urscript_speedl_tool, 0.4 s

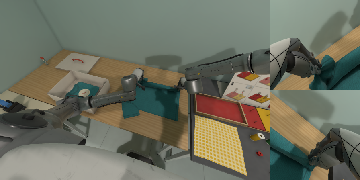R 337 611 490, 3 99 14, 24 -15 96, 0, tips 17 44 135, 26 55 136, 5 56 136, -11 52 132. L 45 562 546, 15 90 40, -33 43 -84, 0, tips 18 -46 135, 26 -56 136, 3 -53 135, -11 -51 131. Base. Head 18 52. Camera 655, 0 79 61, 100 0 0

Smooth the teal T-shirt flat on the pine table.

speedl(in_tool([-0.002, -0.015, 0.012, -0.04, -0.01, 0.00]), a=5) # right
rq_move(255) # right
set_thumb([0.000, 0.000, 0.000]) # right
set_index([0.000, 0.000, 0.000]) # right
set_middle([0.000, 0.000, 0.000]) # right
set_ring([0.000, 0.000, 0.000]) # right
speedl(in_tool([-0.001, 0.043, 0.025, 0.10, 0.00, 0.02]), a=5) # left
rq_move(255) # left
set_thumb([0.000, 0.000, 0.000]) # left
set_index([0.000, 0.000, 0.000]) # left
set_middle([0.000, 0.000, 0.000]) # left
set_ring([0.000, 0.000, 0.000]) # left
set_base([0.000, 0.000, 0.000])
set_head([0.00, 0.00])
